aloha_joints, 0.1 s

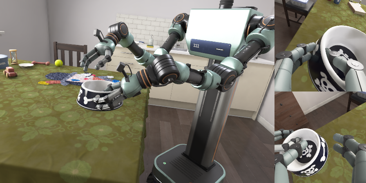R joints 38 -4 88 19 -74 81, 738 -123 259, 73 38 -56, 33 -92 -19, 51, tips 0 -35 145, 12 33 146, -12 34 146. L joints 44 -10 60 29 -57 60, 774 13 183, 64 -57 -52, -56 -80 19, 17, tips 0 13 145, 12 -16 146, -12 -25 146. Torso joints 668. Camera 1040 491 417, -63 -70 -34, -77 64 10
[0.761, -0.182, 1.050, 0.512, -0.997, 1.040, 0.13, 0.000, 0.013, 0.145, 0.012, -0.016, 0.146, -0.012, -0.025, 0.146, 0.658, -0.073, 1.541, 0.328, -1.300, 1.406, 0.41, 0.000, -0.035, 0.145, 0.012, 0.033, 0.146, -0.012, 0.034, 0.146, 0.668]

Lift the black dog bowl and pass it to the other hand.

[0.761, -0.181, 1.051, 0.517, -0.999, 1.043, 0.02, 0.000, -0.008, 0.133, 0.012, 0.001, 0.140, -0.012, -0.008, 0.141, 0.646, -0.088, 1.509, 0.318, -1.254, 1.389, 0.40, 0.000, -0.033, 0.145, 0.012, 0.031, 0.146, -0.012, 0.032, 0.146, 0.668]
